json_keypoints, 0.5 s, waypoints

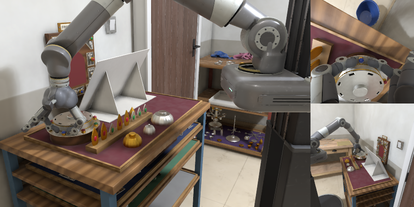R 725 2 66, 6 -1 -100, 99 -10 6, 26, tips 0 -26 157, 30 124 158, 0 24 160, -30 123 159. Base. Camera 380 871 486, 2 -94 -34, -100 -2 0
{"arm": {"points": [717.4, 2.9, 185.5, 701.8, 4.1, 64.3, 747.9, -0.6, 67.1], "thumb": [0.0, -26.2, 157.4], "index": [30.3, 123.8, 157.8], "middle": [0.0, 23.5, 160.2], "ring": [-30.3, 122.6, 159.0]}, "base": [0.0, 0.0, 0.000]}

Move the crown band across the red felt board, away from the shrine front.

{"arm": {"points": [717.7, 3.2, 225.0, 701.9, 4.4, 103.8, 748.2, -0.4, 106.7], "thumb": [0.0, -26.1, 157.4], "index": [30.3, 125.3, 156.3], "middle": [0.0, 23.7, 160.6], "ring": [-30.3, 125.0, 157.4]}}
